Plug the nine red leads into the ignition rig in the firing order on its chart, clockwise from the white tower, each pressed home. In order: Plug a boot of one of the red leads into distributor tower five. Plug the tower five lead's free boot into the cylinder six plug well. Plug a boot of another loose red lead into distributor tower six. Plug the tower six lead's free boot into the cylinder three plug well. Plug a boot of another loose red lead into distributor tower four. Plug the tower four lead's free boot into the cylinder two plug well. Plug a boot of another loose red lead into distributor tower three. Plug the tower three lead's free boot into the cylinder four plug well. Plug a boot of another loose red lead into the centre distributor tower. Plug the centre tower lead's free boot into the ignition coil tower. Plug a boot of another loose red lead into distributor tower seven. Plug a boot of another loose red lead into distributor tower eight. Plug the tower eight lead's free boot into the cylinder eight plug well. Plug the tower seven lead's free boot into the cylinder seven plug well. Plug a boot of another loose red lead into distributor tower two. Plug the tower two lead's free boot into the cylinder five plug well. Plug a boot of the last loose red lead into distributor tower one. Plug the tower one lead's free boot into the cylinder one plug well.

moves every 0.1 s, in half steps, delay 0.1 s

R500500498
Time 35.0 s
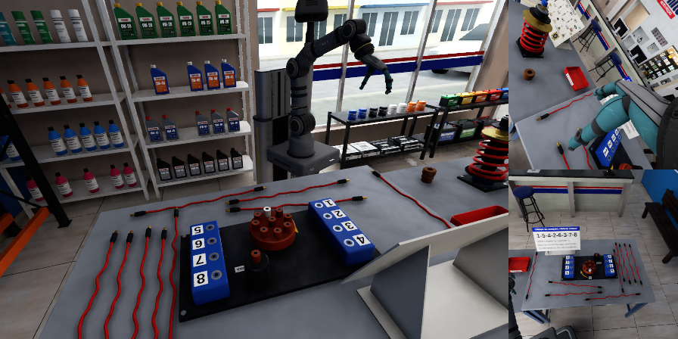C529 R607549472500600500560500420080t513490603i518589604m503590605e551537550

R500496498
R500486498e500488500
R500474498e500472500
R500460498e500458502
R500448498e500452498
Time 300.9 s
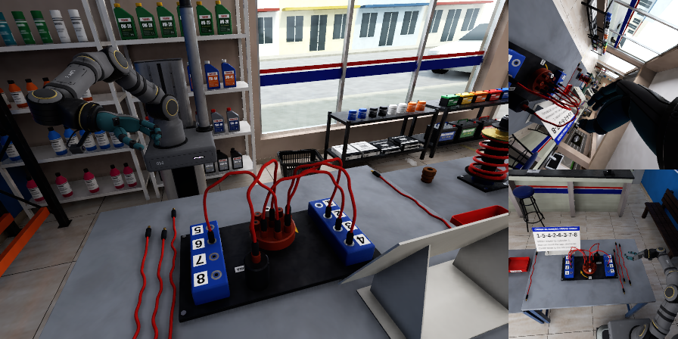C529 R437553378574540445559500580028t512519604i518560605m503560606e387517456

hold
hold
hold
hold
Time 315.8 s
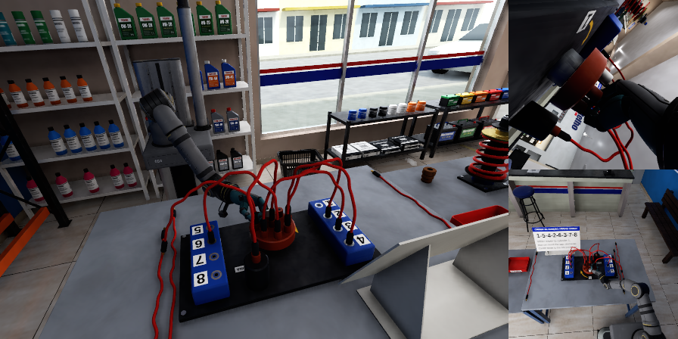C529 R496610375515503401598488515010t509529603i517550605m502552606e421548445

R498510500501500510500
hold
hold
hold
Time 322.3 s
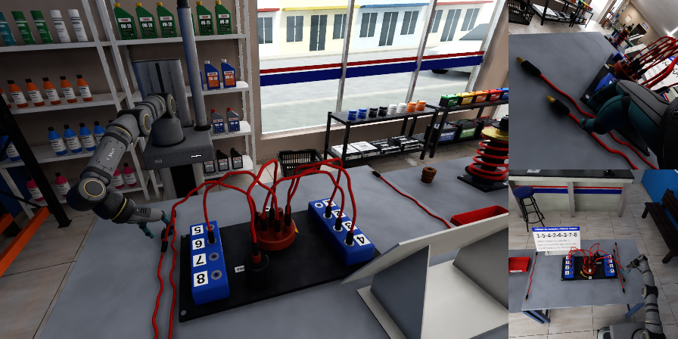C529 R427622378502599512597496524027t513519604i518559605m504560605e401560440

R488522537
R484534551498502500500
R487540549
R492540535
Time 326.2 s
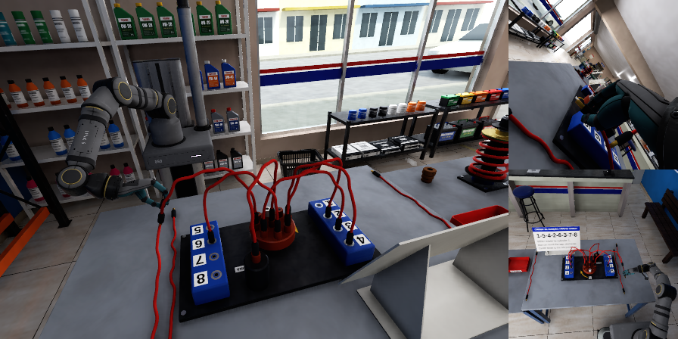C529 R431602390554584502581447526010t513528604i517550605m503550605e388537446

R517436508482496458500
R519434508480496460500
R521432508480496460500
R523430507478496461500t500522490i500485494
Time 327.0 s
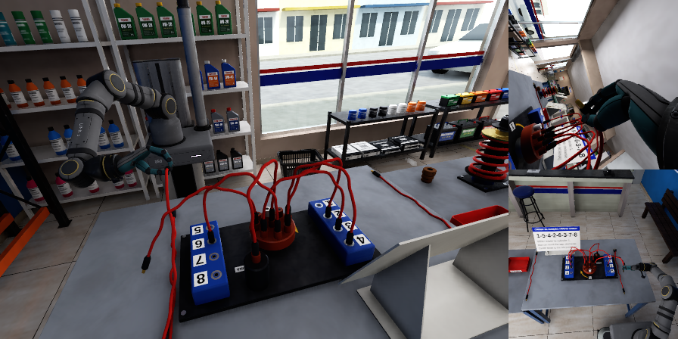C529 R440575392588546487545426549010t513528604i519550605m503550605e383532449

R529416507465496472500
R531414507464496476500
R533414508464496478500
R538420506464504482500
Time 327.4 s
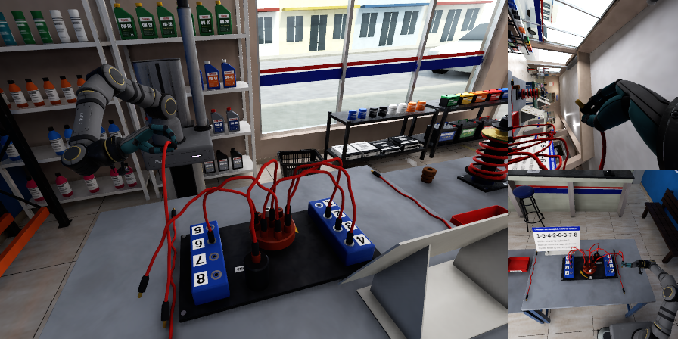C529 R445559393595526482532432566010t513528604i519550605m503550605e383529452

R540426506465514486500
R538442506471528491500
R536456506479536494500
R532472503484542498500
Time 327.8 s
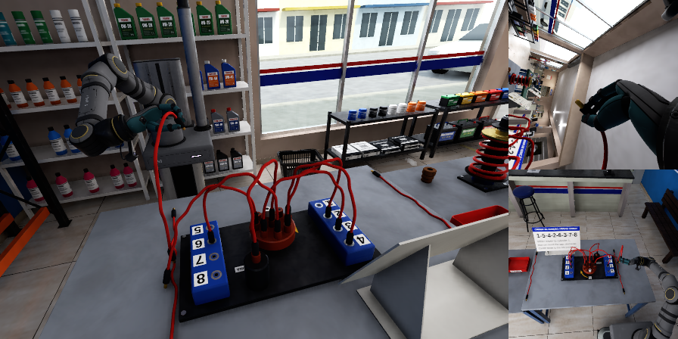C529 R453546394594513467534444575010t513528604i519550605m503550605e384521456

R530482503490544499500
R526490503494544501500
R524496503496544500500
R524500503498544502500
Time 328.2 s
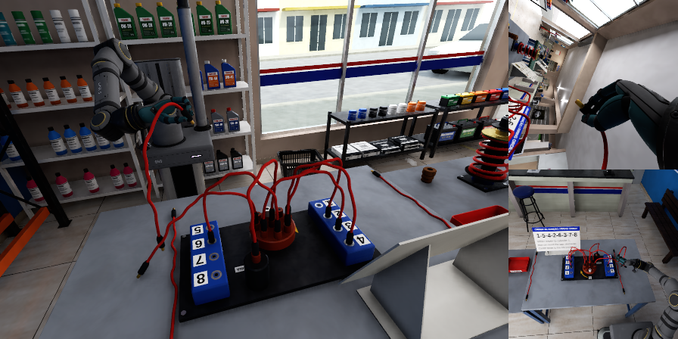C529 R458542394581510442554448566010t513528604i519550605m503550605e386511466

R524504501498544502500
R524508501498544502500
R522512500498544500500
R522516500498544500500
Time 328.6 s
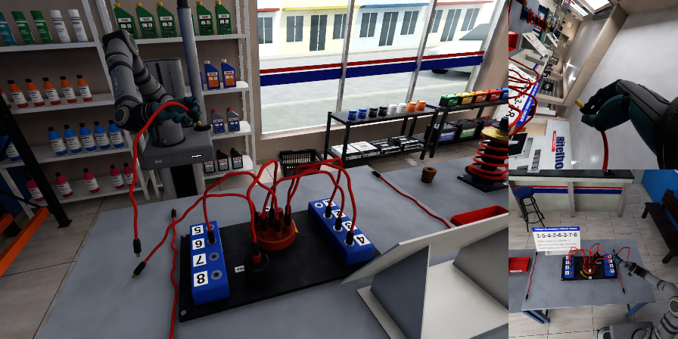C529 R462543393561509421571449549010t513528604i519550605m503550605e391505475

R524522501500546502500
R524530501500546502500e517494506
R524540499500546502500
R525554497500544502500
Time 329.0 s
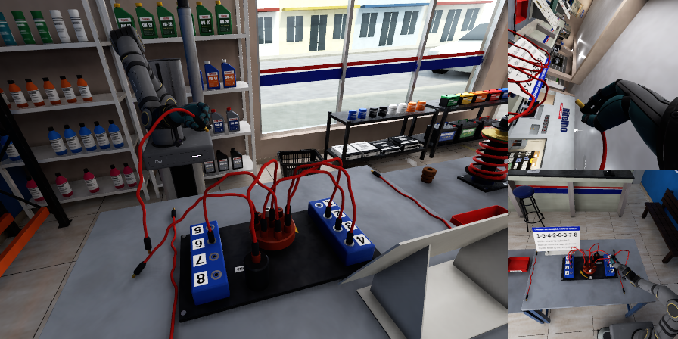C529 R466548393536509407582450527010t513528604i519550605m503550605e395502479

R525568497500544504500
R526582497499544508500
R526594497500542514500
R529604495501534524500
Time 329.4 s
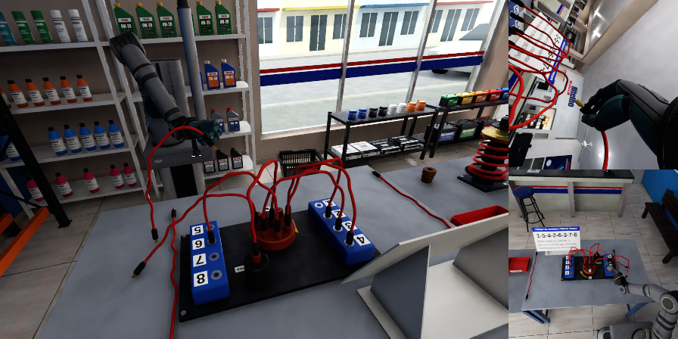C529 R470561392508509401588452503010t513528604i519550605m503550605e398507470

R529606493502524534500
R529602493504514541500
R533592492503506543500e538546464
R553584490505502543500e546548469
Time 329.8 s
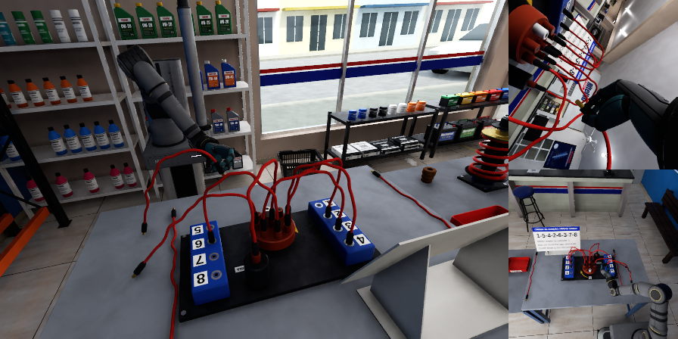C529 R475581391492510401596472489010t512528604i519550605m503551605e407517458

R574578488506500539500e557554472
R590564484505500531500e565556477
R593550480504500521500
R575538474503500512500
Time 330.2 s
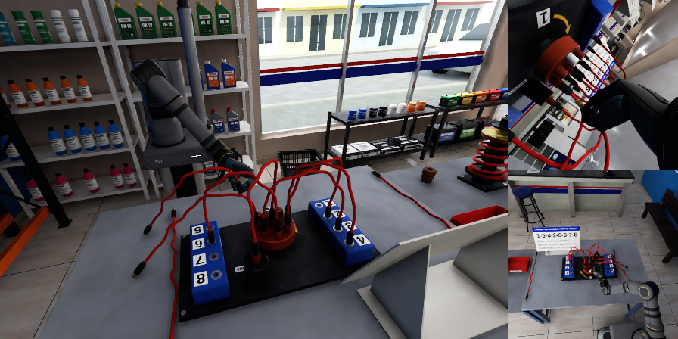C529 R489595388489510401599495488010t512528604i519550605m503551605e417527452

R553530472
R526518479502498502500
hold
hold
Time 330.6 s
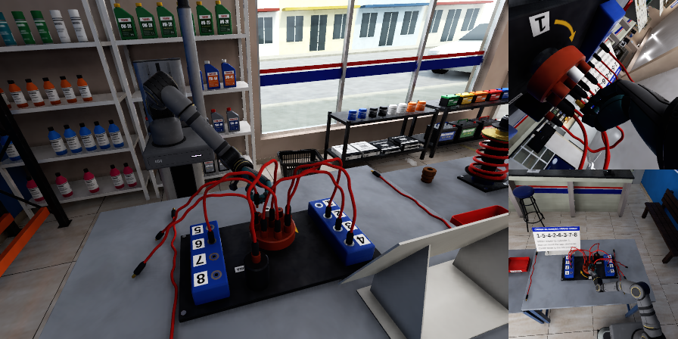C529 R498600384488510401599500488010t512528604i519550605m503551605e425536450

R498496498t502521492m501491496
hold
hold
hold
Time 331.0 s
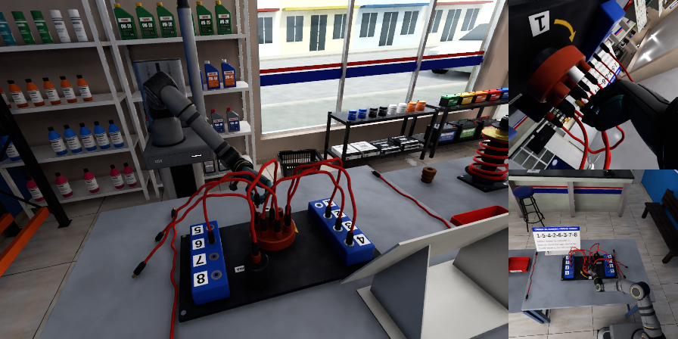C529 R498600384489510401599500488010t512528604i519550605m504551605e425536450

hold
hold
hold
hold
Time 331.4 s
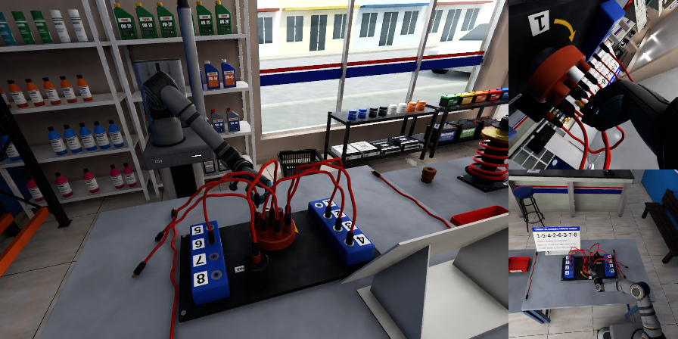C529 R498600384489510401599500488010t513528604i519550605m504550605e425536450

R498510498486500500500
R498522498476500501500
R498530500476500501500
R496528500482500500500
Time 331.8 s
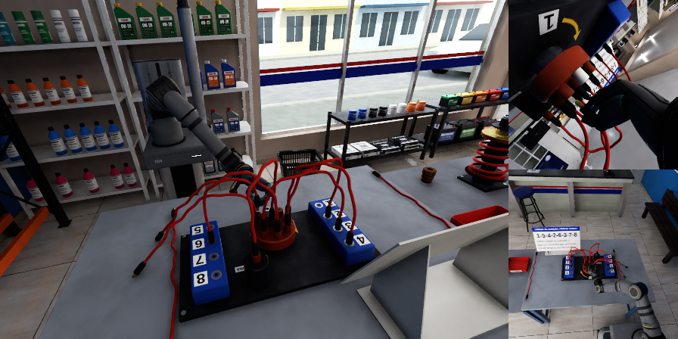C529 R498602384488501401599499488010t513528604i519550605m504550605e427539450

R498518502
hold
hold
hold
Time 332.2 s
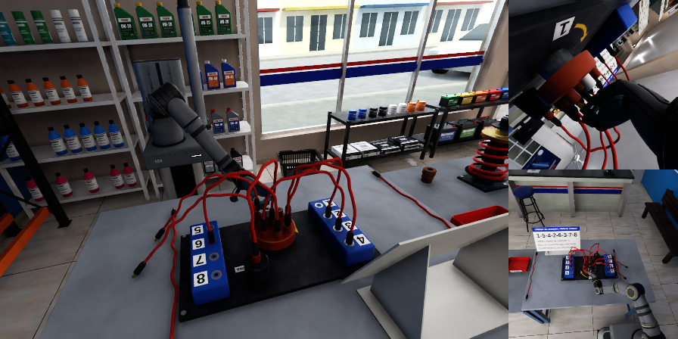C529 R498605384489495401599498489010t512527604i519550605m504550605e429544449

hold
R498496500t503522491
R498492500
R496490502
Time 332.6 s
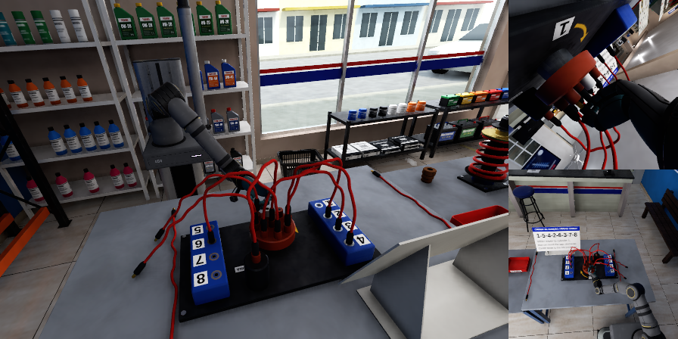C529 R498605384489495401599498489010t513527604i519550605m504550605e429544449

R496492504
hold
R498500500
R498506500
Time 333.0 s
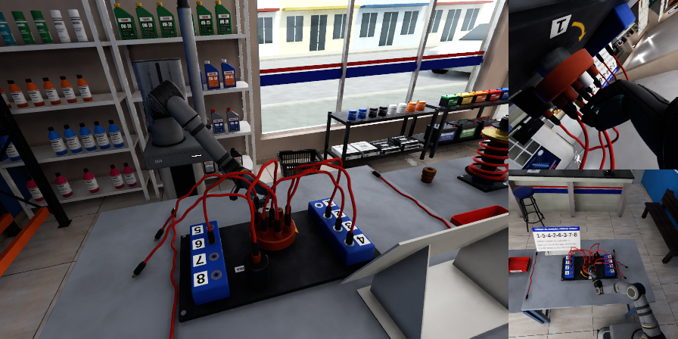C529 R498604384489495401599498489010t513527604i519550605m504550605e429543449

R498510500
hold
hold
hold
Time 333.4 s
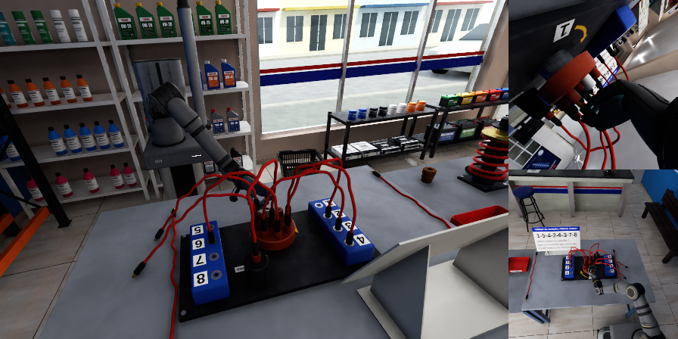C529 R498605384489495401599498489010t513527604i519550605m504550605e429544449

R498500500
hold
R498500500
R498500500
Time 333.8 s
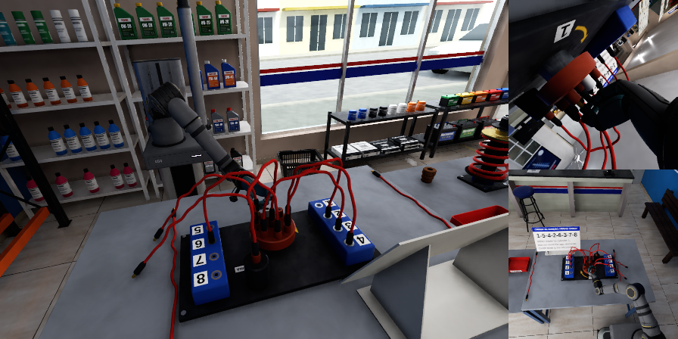C529 R498605384489495401599498489010t513527604i519550605m504550605e429544449

hold
R498500500
hold
hold
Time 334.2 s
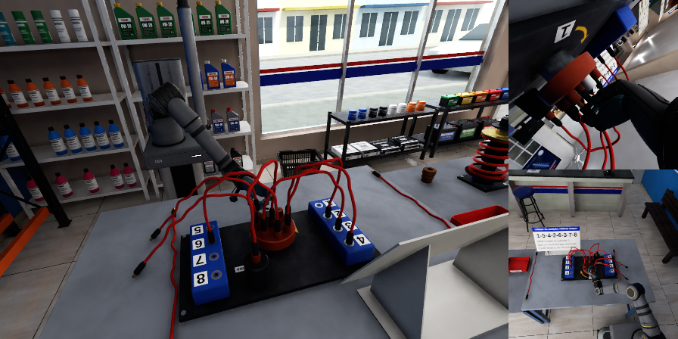C529 R498605384489495401599498489010t513527604i519550605m504550605e429544449

R498504498t502525489i498484493m500491495
R498508496500500498500t502526489
R498510496499500492500
R498512498500500486500e495524491
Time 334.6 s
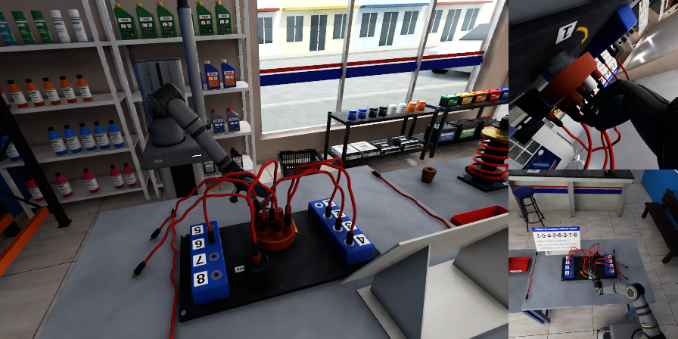C529 R498606384488495401599497489010t513528604i518550605m504550604e429545449

R496514498498500482500
R494518497498500482500
R494516497498500486500
R494520497501500492500
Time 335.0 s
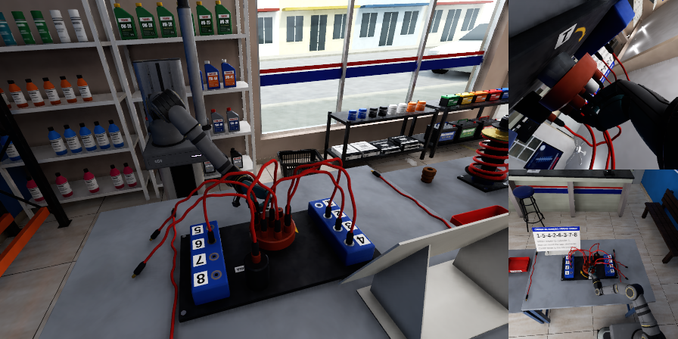C529 R498608384488495401598486489010t510528604i518550605m504551605e429550448

R494522499t507525489m500488494
R494524501
R496520504
R497520506t507525489i499483493m499489496
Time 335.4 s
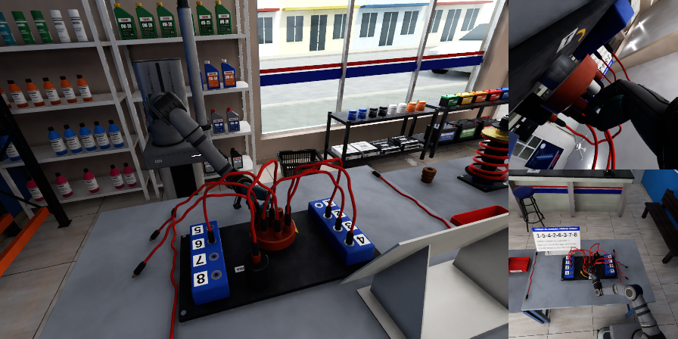C529 R497609384488494401598483489009t509530603i518551605m505553605e429552447

R500518504504500504500
R500516502503500508500
R500510502503500510500
R500508500503498512500
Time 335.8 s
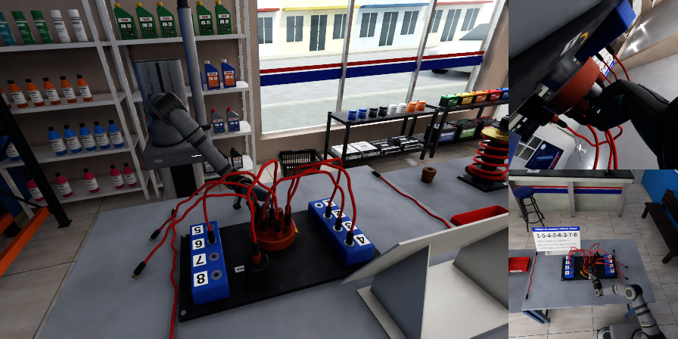C529 R498610384488495401598486489009t508530603i517551605m503553606e430552448

R498508500503498510500
hold
hold
R500504500501500510500
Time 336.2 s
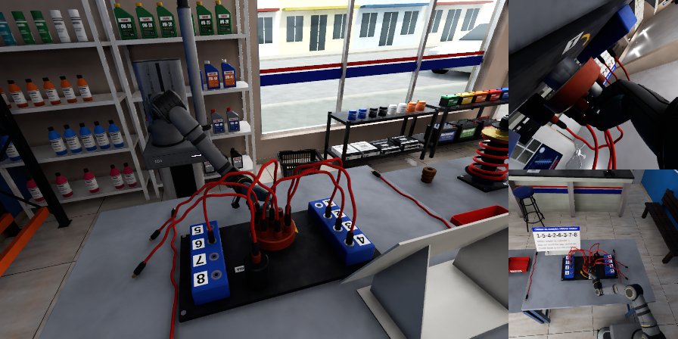C529 R498610384489495401599490489009t509530603i517551605m503553606e430550448

R500500500502500516500t504519492i500486494m501491496
R500500500502500514500t501507498i500495499m500497499
R500502500501500508500t499500500i500501500m500501500
Rt499499500i500501500m500502500
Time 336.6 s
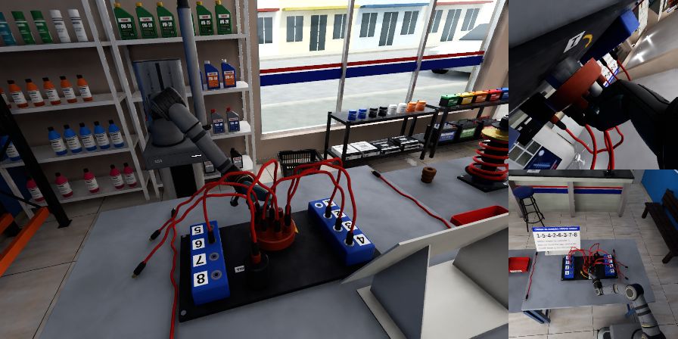C529 R498609384489496401599497489011t510528604i517552605m503552606e430548448

Rt499499500i500502500m500503500
Rt499499500i500502500m500503500
R500502500t500494500i501506500m500505500
Rt502491500i501509500m500505500
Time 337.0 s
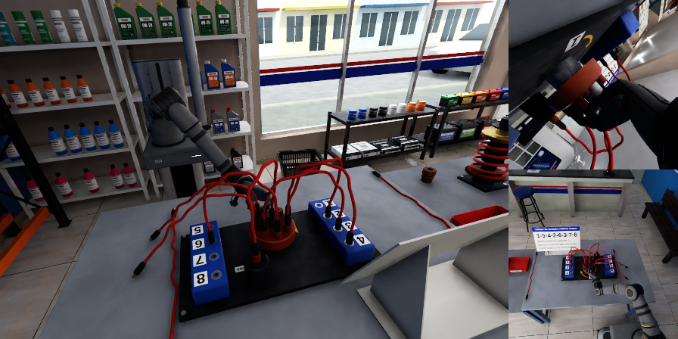C529 R498609384489496401599498489016t509526604i516553605m503556606e430548448

Rt503493500i502510499
Ri502509499m500501499
R502500504
R501492524t501500500i502503500
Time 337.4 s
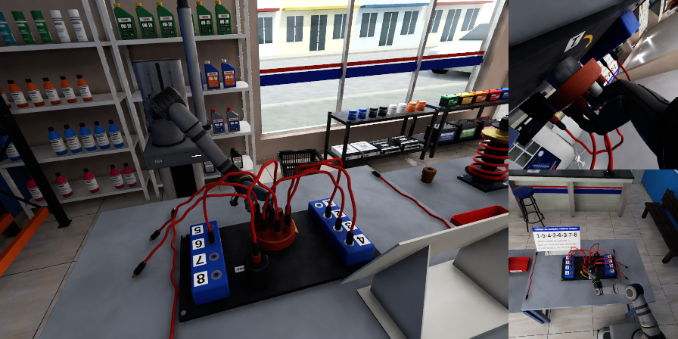C529 R498609384489495401599498489030t512519604i517563604m503560605e430548448

R503478547i502501501
R505454561i501500501
R505436561i499496500e494444517
R505432551i499495500e488444517
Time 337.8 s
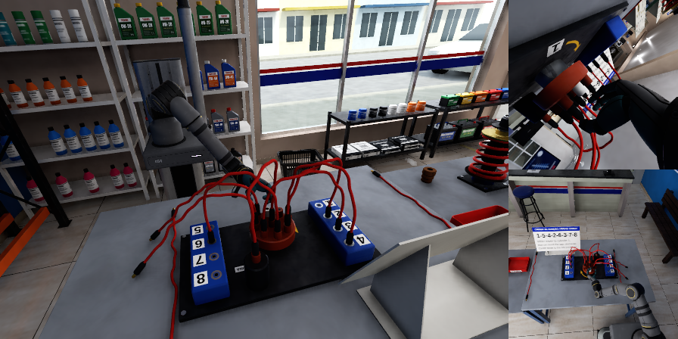C529 R499604392489496401599498489030t512519604i519565605m503559605e430543450

R502438536i499496500e486454515
R502460520
R499482508
hold
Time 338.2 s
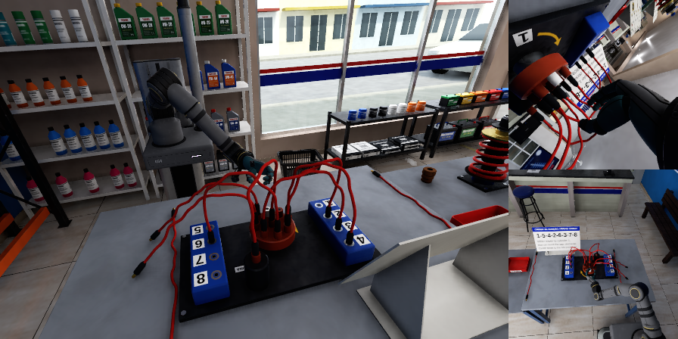C529 R500594399489496401599498489028t512519604i518560605m503560605e428534453

hold
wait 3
R497516488506500501500
R497532475510500499500
R496544465514500498500
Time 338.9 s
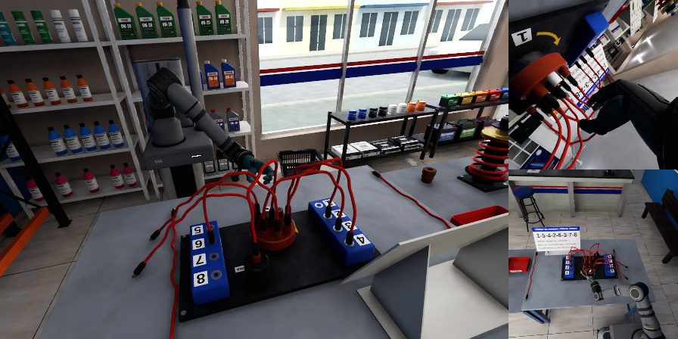C529 R500595398489496401599499489028t512519604i518560605m503560605e428534453

R494546459514500498500
R493544455514500498500
R493538455512500497500
R494528459510500499500
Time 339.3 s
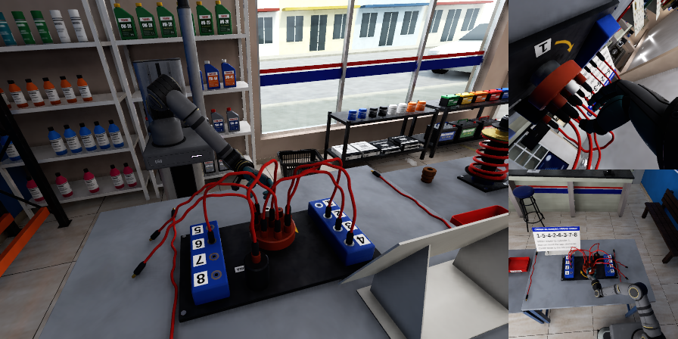C529 R499604391489505401599498489028t512519604i518560605m503560605e427539450

R496518465
hold
R497502492
hold
